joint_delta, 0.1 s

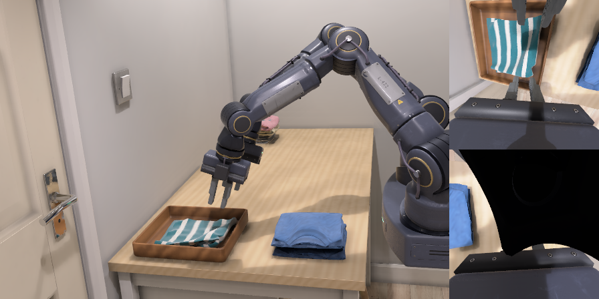R joints -13 51 18 81 -31 37 -51, 575 65 133, 27 36 -89, 96 0 29, 24. L joints -48 62 -73 90 -127 -50 57, 580 179 132, 30 1 -95, -95 0 -30, 22. Torso joints 480. Base. Camera 190 1355 634, 28 -92 -28, -96 -27 -8

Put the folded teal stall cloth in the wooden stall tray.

R506504515469515541485500 L508500491469484460519500
